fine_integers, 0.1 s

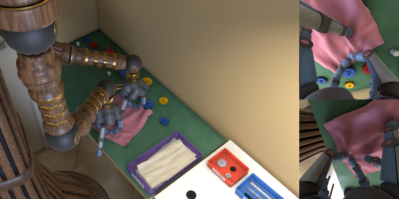R 338 60 795, -2 -3 -100, 80 -60 0, 5, tips 0 -14 175, 135 0 167, 0 11 174, -136 0 166. L 502 159 797, 0 0 -100, -60 80 0, 4, tips 0 14 176, 136 0 166, 0 -10 173, -136 0 166. Base. Camera 21 -1018 2297, 29 59 -75, 91 -41 3
33821,5986,79501,27929,14023,-557,507,0,-1364,17500,13480,-5,16703,-8,1103,17354,-13623,-4,16562,50170,15917,79685,9915,-29806,-15,422,0,1368,17553,13601,-17,16563,-18,-1014,17336,-13556,3,16591,0,0,0

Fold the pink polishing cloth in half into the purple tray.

33845,5998,79507,27931,14021,-554,1213,0,-1464,17900,14637,-5,15729,-8,1661,17867,-14611,-4,15760,50260,15745,79614,9918,-29800,8,1137,0,1468,17853,14555,-16,15788,-18,-1514,17836,-14612,3,15745,-6,-1,3
